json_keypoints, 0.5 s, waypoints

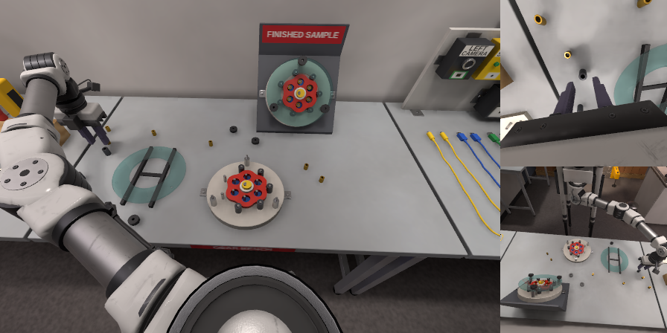R 731 493 66, 0 -1 -100, 1 -100 1, 34. Base. Head 3 50. Camera 247 4 550, 64 3 -77, 5 -100 0
{"arm": {"points": [731.3, 493.7, 186.3, 730.8, 519.7, 66.1, 731.1, 466.0, 66.5]}, "base": [0.0, 0.0, 0.000], "head": [0.046, 0.879]}

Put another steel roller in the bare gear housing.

{"arm": {"points": [732.8, 494.9, 150.1, 732.5, 521.6, 30.1, 732.8, 467.9, 30.2]}, "base": [-0.1, 0.2, 0.000]}
